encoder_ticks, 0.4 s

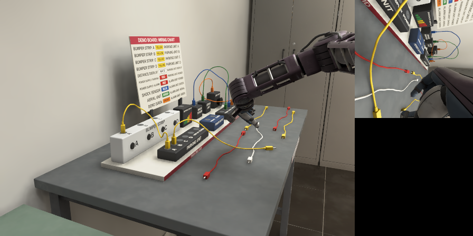R joints 84 108 -112 86 38 -77 58, 118 -708 105, -66 -17 -73, 25 -97 0, 16, tips 13 19 104, 12 60 105, 5 36 62, -8 34 55, -18 33 50. Torso joints 676. Base. Camera 447 273 396, -6 -96 -26, -100 7 -1
3002,3276,778,3022,2481,1167,2706,16,13,19,104,12,60,105,5,36,62,-8,34,55,-18,33,50,676,0,0,2048

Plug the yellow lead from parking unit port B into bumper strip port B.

3007,3265,657,2883,2584,1266,2769,16,12,19,104,12,59,105,5,36,63,-8,34,55,-18,33,49,675,0,0,2048
